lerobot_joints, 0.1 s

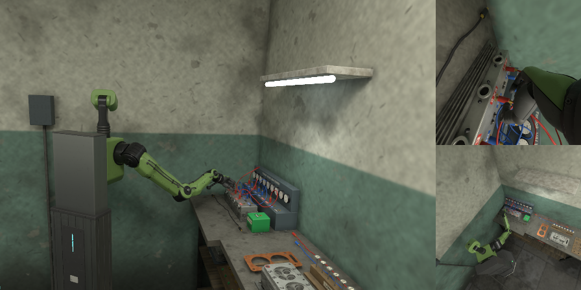R joints 32 34 69 -46 -36, 649 -562 910, 18 -81 -55, 98 22 0, 15, tips 18 26 107, 17 68 108, 6 44 74, -10 40 66. Torso joints 666. Base. Camera -1133 -1007 1513, 94 31 -16, 32 -95 5
{"j1.pos": 31.6, "j2.pos": 34.4, "j3.pos": 69.4, "j4.pos": -46.3, "j5.pos": -35.9, "grip.pos": 16, "thumb_x.pos": 17.6, "thumb_y.pos": 25.7, "thumb_z.pos": 106.9, "index_x.pos": 17.2, "index_y.pos": 67.7, "index_z.pos": 107.5, "middle_x.pos": 6.4, "middle_y.pos": 43.7, "middle_z.pos": 74.3, "ring_x.pos": -10.0, "ring_y.pos": 40.1, "ring_z.pos": 66.1, "t1.pos": 666.3, "forward.pos": 0.0, "left.pos": 0.0, "turn_left.pos": 0.0}

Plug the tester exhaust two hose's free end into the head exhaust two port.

{"j1.pos": 32.1, "j2.pos": 34.6, "j3.pos": 68.0, "j4.pos": -45.3, "j5.pos": -36.0, "grip.pos": 16, "thumb_x.pos": 17.6, "thumb_y.pos": 25.7, "thumb_z.pos": 106.9, "index_x.pos": 17.6, "index_y.pos": 68.0, "index_z.pos": 108.1, "middle_x.pos": 6.4, "middle_y.pos": 43.6, "middle_z.pos": 73.9, "ring_x.pos": -10.0, "ring_y.pos": 39.8, "ring_z.pos": 66.4, "t1.pos": 666.3, "forward.pos": 0.0, "left.pos": 0.0, "turn_left.pos": 0.0}
